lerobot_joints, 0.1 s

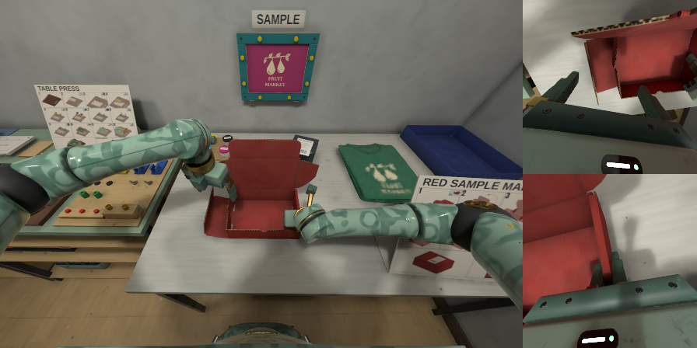R joints 66 35 -99 115 47 -93 121, 461 -124 830, 58 -1 -82, -1 -100 0, 9. L joints 81 38 -81 107 109 -106 82, 467 136 954, 7 -8 -99, -34 -94 5, 106. Torso joints 339. Base. Head 0 47. Camera 145 0 1376, 69 0 -73, 0 -100 0
{"right_j1.pos": 65.8, "right_j2.pos": 35.2, "right_j3.pos": -98.5, "right_j4.pos": 114.7, "right_j5.pos": 47.2, "right_j6.pos": -93.4, "right_j7.pos": 121.4, "right_grip.pos": 8, "left_j1.pos": 80.8, "left_j2.pos": 37.6, "left_j3.pos": -80.5, "left_j4.pos": 107.2, "left_j5.pos": 109.0, "left_j6.pos": -105.8, "left_j7.pos": 82.0, "left_grip.pos": 96, "t1.pos": 339.3, "forward.pos": 0.0, "left.pos": 0.0, "turn_left.pos": 0.0, "pan.pos": -0.1, "tilt.pos": 46.7}

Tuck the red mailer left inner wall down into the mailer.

{"right_j1.pos": 65.6, "right_j2.pos": 35.2, "right_j3.pos": -98.8, "right_j4.pos": 114.5, "right_j5.pos": 46.2, "right_j6.pos": -93.3, "right_j7.pos": 121.5, "right_grip.pos": 6, "left_j1.pos": 78.3, "left_j2.pos": 39.4, "left_j3.pos": -81.4, "left_j4.pos": 107.7, "left_j5.pos": 103.7, "left_j6.pos": -100.7, "left_j7.pos": 93.7, "left_grip.pos": 100, "t1.pos": 339.1, "forward.pos": 0.0, "left.pos": 0.1, "turn_left.pos": 0.0, "pan.pos": -0.1, "tilt.pos": 46.7}
